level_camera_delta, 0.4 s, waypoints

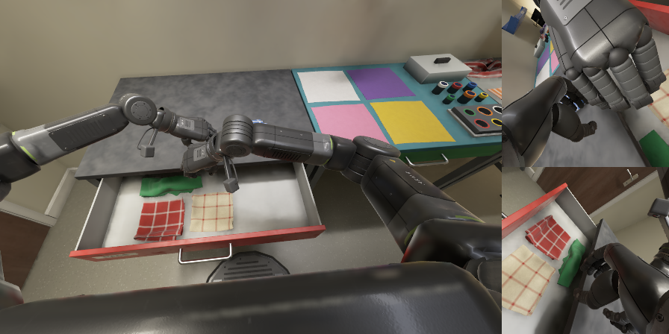R -145 489 296, -7 97 24, -99 -5 -10, 34, tips 15 22 124, 21 72 125, 4 71 125, -13 72 122, -27 74 110. L -155 488 395, 3 98 21, -99 5 -9, 34, tips 15 -22 124, 21 -72 125, 4 -71 125, -13 -72 122, -28 -74 110. Base. Head -5 56. Camera 1411, 0 84 55, 100 0 0

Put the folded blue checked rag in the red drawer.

R561516649512500501499t500500500i500500500m500500500r500500500l500500500 L561516650513500498499t500500500i500500500m500500500r500500500l500500500 B500500500 E501500
